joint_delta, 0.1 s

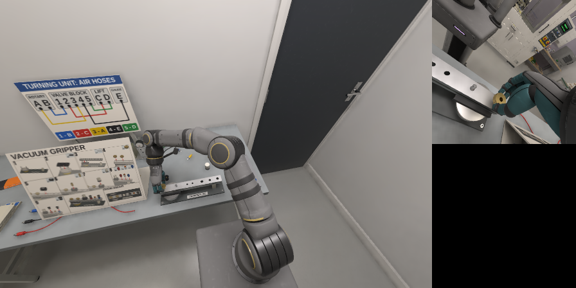R joints -8 53 47 72 -4 87 -119, 360 305 941, 1 1 -100, -98 22 -1, 21, tips 13 22 105, 18 55 105, 3 55 105. Torso joints 545. Base. Camera 19 142 1518, 68 -15 -72, -21 -98 0

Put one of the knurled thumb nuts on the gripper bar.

R500503498504498494498485t501514496i499492497m500494498
